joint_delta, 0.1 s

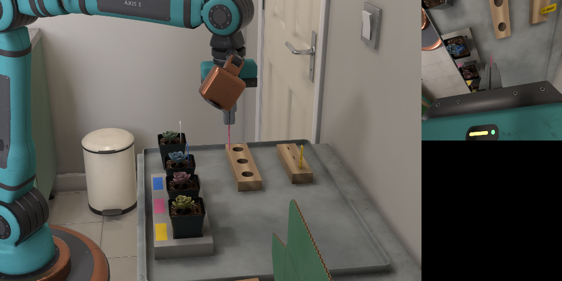R joints 32 4 89 1 87 60, 601 -336 202, 1 1 -100, 100 -4 1, 1. Camera 395 -1440 651, 14 90 -41, 99 -15 -1

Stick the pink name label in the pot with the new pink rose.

R559476534498491439499
